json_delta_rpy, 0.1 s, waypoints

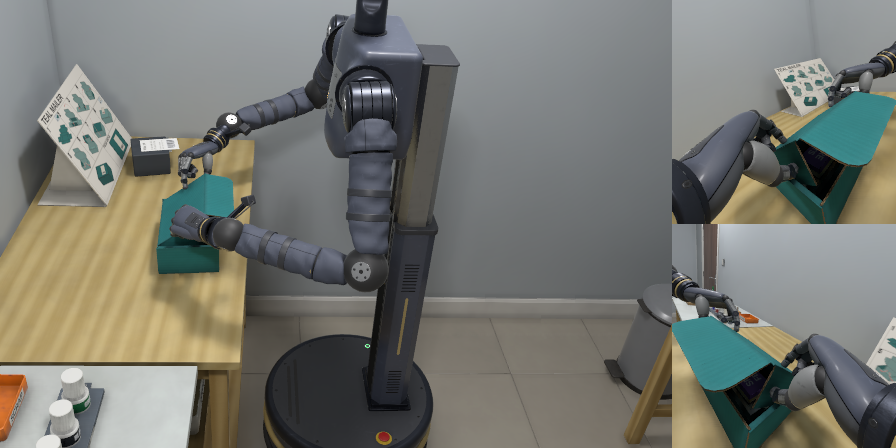R 465 -110 927, 9 62 -78, 76 46 46, 21, tips 15 22 125, 15 73 126, 6 44 74, -10 40 66, -21 39 59. L 456 95 927, 14 -61 -78, -80 39 -45, 21, tips 15 -22 125, 15 -72 125, 6 -44 74, -10 -40 66, -22 -39 60. Base. Camera 287 1528 1880, -11 -83 -54, -99 8 7

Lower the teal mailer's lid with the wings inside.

{"right": {"position": {"x": -2.2, "y": -1.8, "z": -10.0}, "rotation": {"roll": -3.3, "pitch": 3.4, "yaw": 5.4}, "grip": 0.20, "thumb": {"thumb_x": 2.1, "thumb_y": 0.6, "thumb_z": -1.1}, "index": {"index_x": -0.1, "index_y": -1.5, "index_z": -0.9}, "middle": {"middle_x": 0.1, "middle_y": 0.0, "middle_z": 0.8}, "ring": {"ring_x": -0.1, "ring_y": 0.0, "ring_z": 0.7}, "little": {"little_x": -0.6, "little_y": 0.0, "little_z": 0.9}}, "left": {"position": {"x": -2.0, "y": 0.2, "z": -10.0}, "rotation": {"roll": 3.3, "pitch": 3.2, "yaw": -4.9}, "grip": 0.21, "thumb": {"thumb_x": 2.9, "thumb_y": -1.4, "thumb_z": 0.1}, "index": {"index_x": -0.3, "index_y": 0.9, "index_z": -0.1}, "middle": {"middle_x": -0.1, "middle_y": -0.2, "middle_z": -0.3}, "ring": {"ring_x": 0.0, "ring_y": 0.0, "ring_z": 0.1}, "little": {"little_x": 0.7, "little_y": -0.5, "little_z": -0.8}}}
